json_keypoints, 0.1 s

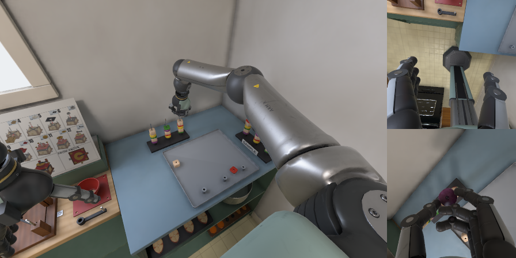R 783 -367 192, 35 -9 -93, -65 -74 -17, 0, tips 0 -31 146, 23 14 147, 0 -15 123, -23 -20 110. L 389 133 365, 0 0 -100, 0 -100 0, 126, tips 0 76 145, 23 -74 147, 0 -74 147, -23 -74 147. Base. Head -32 42. Camera 127 -45 728, 63 -39 -67, -53 -85 0
{"right": {"points": [741.1, -356.2, 303.4, 790.0, -360.1, 193.4, 777.0, -374.8, 189.9], "thumb": [0.0, -30.9, 145.6], "index": [23.0, 14.1, 147.4], "middle": [0.0, -15.0, 123.1], "ring": [-23.0, -20.4, 110.0]}, "left": {"points": [389.3, 132.8, 484.9, 389.2, 59.8, 364.9, 389.1, 205.9, 364.9], "thumb": [0.0, 75.7, 144.9], "index": [23.0, -74.0, 146.6], "middle": [0.0, -74.0, 146.6], "ring": [-23.0, -74.0, 146.6]}, "base": [0.0, 0.0, 0.000], "head": [-0.554, 0.728]}

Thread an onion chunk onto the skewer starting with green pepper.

{"right": {"points": [740.8, -356.4, 296.4, 789.9, -360.2, 186.5, 776.6, -375.1, 182.9], "thumb": [0.0, -28.3, 145.2], "index": [23.0, 10.4, 146.3], "middle": [0.0, -15.2, 122.9], "ring": [-23.0, -20.3, 110.3]}, "left": {"points": [389.6, 132.7, 484.8, 389.4, 59.7, 364.7, 389.3, 205.8, 364.8]}}
